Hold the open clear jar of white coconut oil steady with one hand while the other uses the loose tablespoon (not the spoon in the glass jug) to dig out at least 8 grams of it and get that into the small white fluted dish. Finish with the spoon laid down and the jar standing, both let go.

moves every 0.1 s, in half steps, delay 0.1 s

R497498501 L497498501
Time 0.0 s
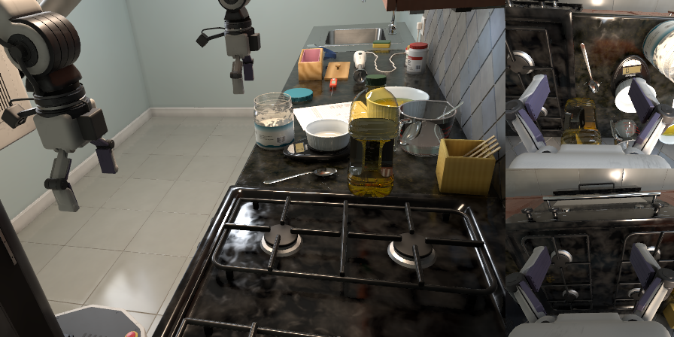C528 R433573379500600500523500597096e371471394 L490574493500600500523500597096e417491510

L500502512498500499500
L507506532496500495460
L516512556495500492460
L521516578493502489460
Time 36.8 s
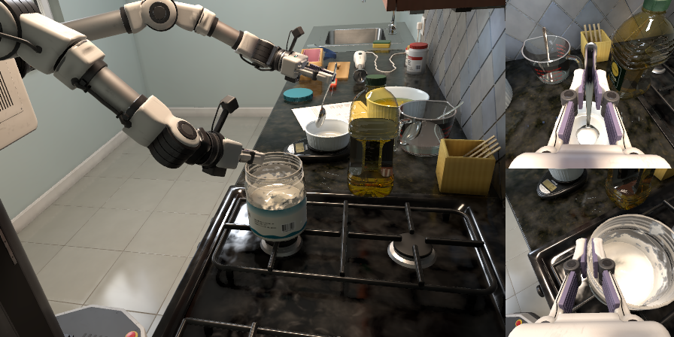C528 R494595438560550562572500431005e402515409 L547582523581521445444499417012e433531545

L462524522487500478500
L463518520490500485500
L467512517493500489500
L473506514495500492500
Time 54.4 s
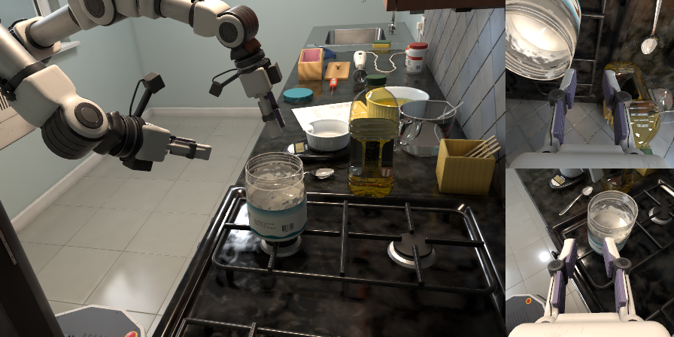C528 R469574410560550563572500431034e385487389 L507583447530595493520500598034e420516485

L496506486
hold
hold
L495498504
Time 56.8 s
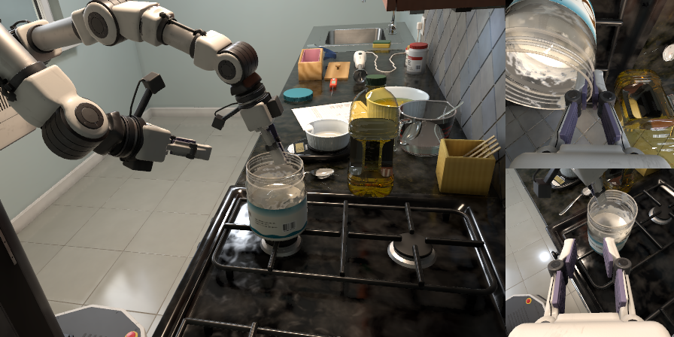C528 R469574410559550563572500431034e385487389 L507598441533594492523500597005e421525482

hold
hold
hold
L496494502
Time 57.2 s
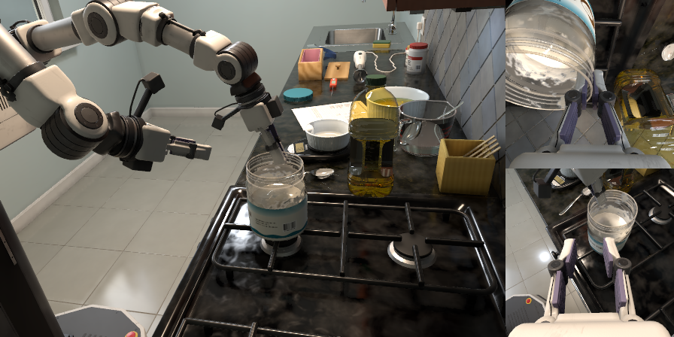C528 R469574410560550563572500431034e385487389 L507598442533594493523499597005e421525482

L496486502
L496476502
L496462502
L494460503
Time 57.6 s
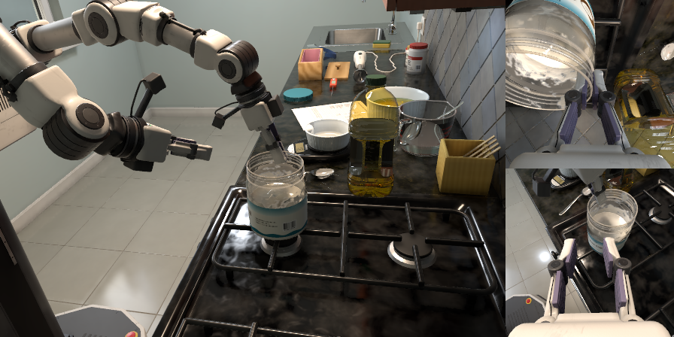C528 R469575410559550563572500431034e385487389 L507597442533594493524499597005e421525482

L492462505
L494472503
hold
hold
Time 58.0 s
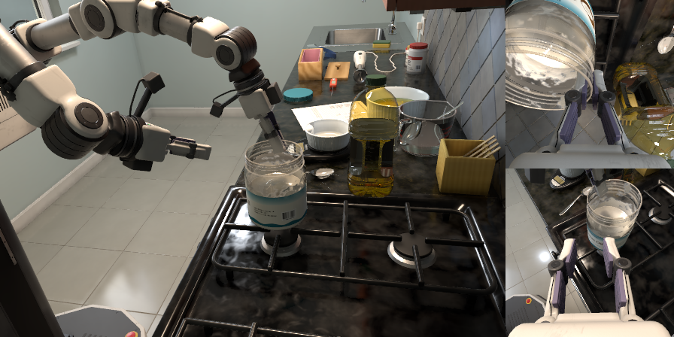C528 R468574410560550563572500431034e385487389 L507590442533594493524499597005e420521482

hold
L494494503496500500500
L492492505
hold
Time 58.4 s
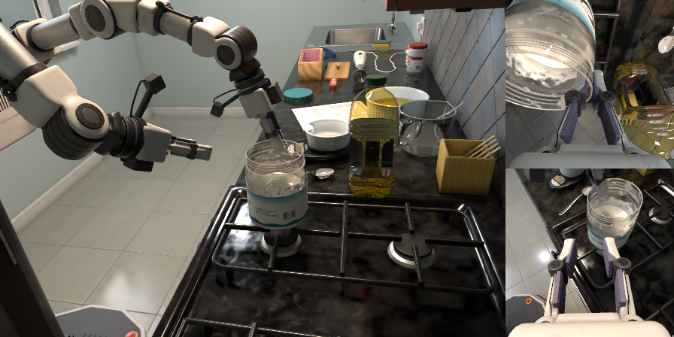C528 R469574410559550563572500431034e385487389 L508591441533594493523499597005e420521482

hold
L494490518
L494486538
L492478560
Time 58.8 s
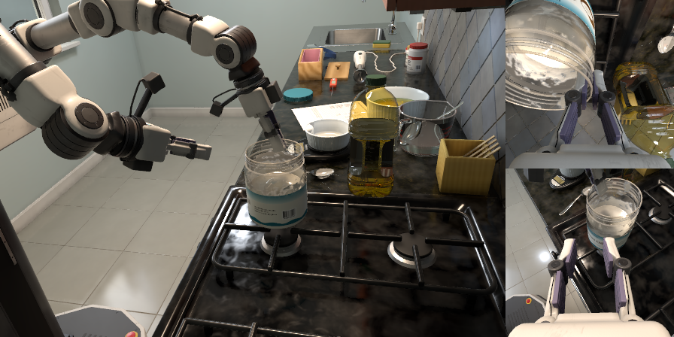C528 R469574410559550563572500431034e385487389 L507590442534594492523500597005e420519482

L492476577
L493478591
L493484598
L495490604
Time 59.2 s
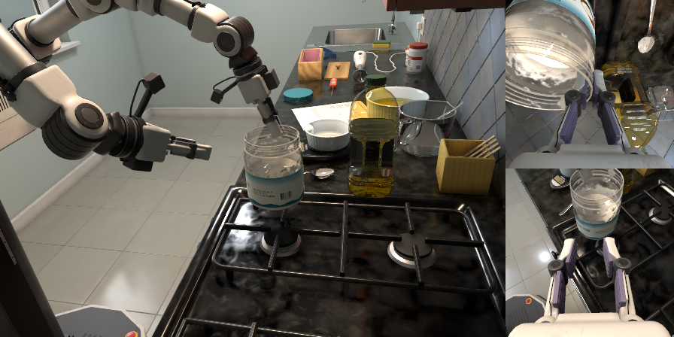C528 R469574410559550563572500431034e385487388 L507587457534594492524500597005e419507489

L496492609
L497492612
L497492612
L495492611
